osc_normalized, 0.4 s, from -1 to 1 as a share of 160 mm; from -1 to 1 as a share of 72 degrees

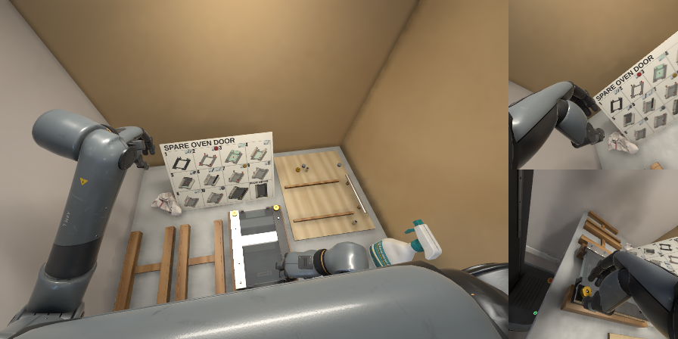R 184 -142 70, 0 0 -100, 26 97 0, 30, tips 17 23 124, 26 70 125, 6 70 124, -13 40 66. L 499 241 334, 0 0 -100, -100 1 0, 35, tips 17 -21 123, 26 -72 125, 6 -73 125, -13 -40 66. Base. Camera 121 -10 760, 57 -8 -82, -14 -99 0

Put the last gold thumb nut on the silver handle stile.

[0.484, -0.165, 0.127, 0.000, 0.000, -0.176, 0.37, 0.000, 0.000, 0.000, 0.000, 0.000, 0.000, 0.000, 0.000, 0.000, 0.000, 0.000, 0.000, 0.000, 0.000, 0.000, 0.000, 0.000, 0.000, 0.28, 0.000, 0.000, 0.000, 0.000, 0.000, 0.000, 0.000, 0.000, 0.000, 0.000, 0.000, 0.000, 0.000, 0.000, 0.000]
